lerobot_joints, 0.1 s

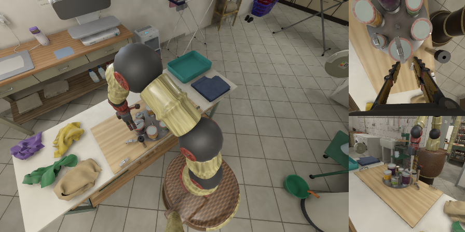R joints -14 17 31 99 0 34 -67, 545 126 192, 0 0 -100, -99 15 0, 40. Torso joints 327. Camera 33 152 1003, 42 -31 -85, -59 -80 0
{"j1.pos": -13.8, "j2.pos": 17.0, "j3.pos": 30.5, "j4.pos": 98.6, "j5.pos": -0.3, "j6.pos": 33.5, "j7.pos": -67.0, "grip.pos": 30, "t1.pos": 326.7}

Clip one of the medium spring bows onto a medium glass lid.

{"j1.pos": -16.8, "j2.pos": 17.2, "j3.pos": 30.9, "j4.pos": 98.7, "j5.pos": 0.0, "j6.pos": 33.0, "j7.pos": -56.4, "grip.pos": 30, "t1.pos": 326.7}
